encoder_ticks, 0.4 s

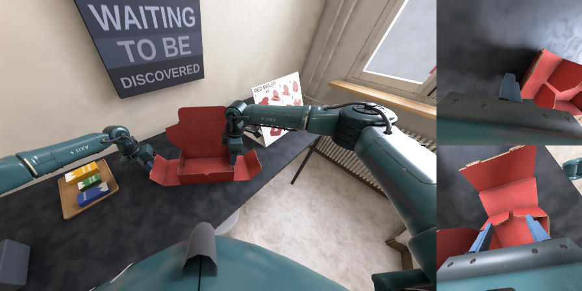R joints 86 23 -99 78 -92 78 -33, 532 -101 74, 3 0 -100, -100 4 -3, 69. L joints 73 46 -88 78 -83 68 -143, 520 236 20, -1 -30 -95, 16 -94 30, 0. Torso joints 323. Base. Camera 109 -7 517, 74 -6 -67, -9 -100 0
3030,2310,926,2930,997,2940,1676,69,2873,2574,1041,2934,1101,2825,420,0,323,0,0,2048

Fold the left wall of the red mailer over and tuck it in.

3010,2300,919,2903,1001,2933,1659,70,2848,2560,1076,2930,1156,2800,400,0,322,0,0,2048
